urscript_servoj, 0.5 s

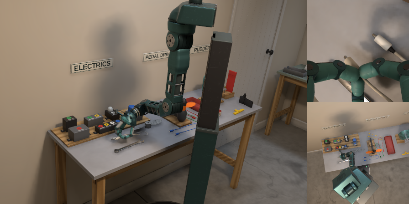R joints 45 -8 81 71 -92 72, 355 -18 839, 33 43 -84, -52 -67 -54, 2, tips 0 -7 133, 9 5 136, -9 5 136. Torso joints 811. Base. Camera -62 1485 1773, 14 -90 -41, -98 -20 9
servoj([0.7870, -0.1341, 1.4214, 1.2427, -1.6044, 1.2629])
rq_move(252)
set_thumb([0.000, -0.007, 0.133])
set_index([0.009, 0.005, 0.136])
set_middle([-0.009, 0.005, 0.136])
set_torso([0.811])
set_base([0.000, 0.000, 0.0000])

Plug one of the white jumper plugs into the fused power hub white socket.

servoj([0.6841, -0.1527, 1.8036, 1.0866, -1.6483, 1.5952])
rq_move(255)
set_thumb([0.000, -0.005, 0.133])
set_index([0.001, 0.001, 0.131])
set_middle([-0.002, 0.001, 0.131])
set_base([0.000, 0.000, -0.0005])
